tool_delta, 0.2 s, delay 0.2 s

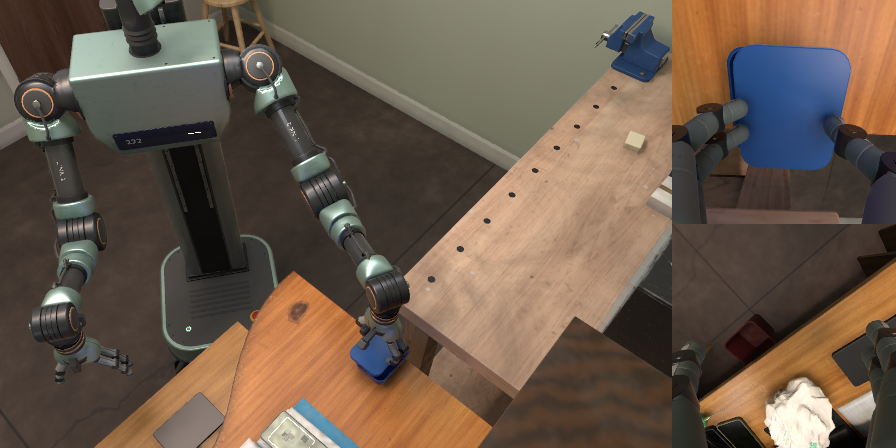R -545 1236 552, 0 100 0, 98 0 21, 126, tips 0 -75 146, 12 74 147, -12 74 147. L 98 1222 611, -1 100 0, -74 0 67, 62, tips 0 42 145, 12 -37 147, -12 -37 147. Camera 1292, 0 78 62, 100 0 0

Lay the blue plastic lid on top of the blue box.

R500500500 L499485513501499500485t500486499i500510499m500510499
